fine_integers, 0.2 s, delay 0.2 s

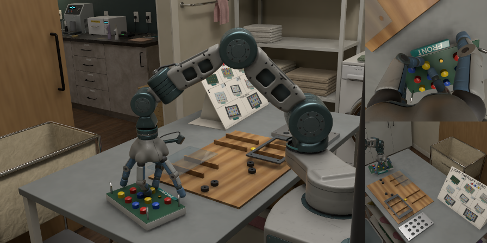R 549 131 44, 0 0 -100, -23 97 0, 18, tips 0 -19 157, 97 0 156, 0 19 157, -97 0 156. Base. Camera -276 959 634, 61 -73 -32, -78 -63 -5
54930,13143,4382,-3615,31186,8,1818,0,-1853,15655,9719,0,15600,0,1864,15711,-9685,0,15593,0,0,0

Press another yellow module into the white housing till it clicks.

54928,13122,6120,-3614,31189,-5,2644,0,-2314,15704,11019,0,14850,0,2286,15707,-10885,0,14943,-2,-1,2
